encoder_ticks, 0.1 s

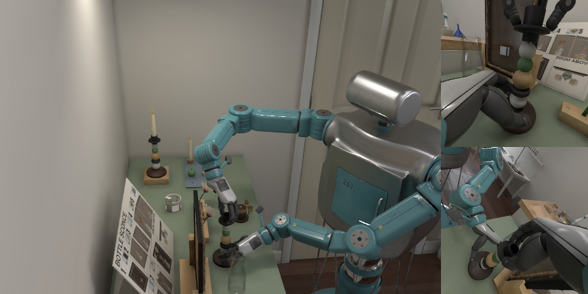R joints 97 54 -91 87 120 -65 -58, 520 -234 187, 0 1 -100, 12 99 1, 36, tips 16 21 124, 24 72 125, 7 72 126. L joints 52 -18 -87 56 -24 -58 144, 520 -232 30, 41 -67 -62, -90 -43 -13, 54, tips 16 -12 124, 21 -81 125, 4 -81 125. Torso joints 278. Base. Camera 1236 632 1068, -54 -69 -48, -79 61 2
3157,2663,1010,3035,3418,1305,1390,36,16,21,124,24,72,125,7,72,126,2635,1846,1062,2689,1777,1386,3688,54,16,-12,124,21,-81,125,4,-81,125,278,0,0,2048

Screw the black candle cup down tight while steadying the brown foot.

3156,2655,1011,3023,3422,1296,1376,36,16,21,124,24,73,126,7,73,126,2631,1843,1060,2666,1781,1400,3692,54,8,-12,124,21,-81,125,2,-80,125,278,0,0,2048
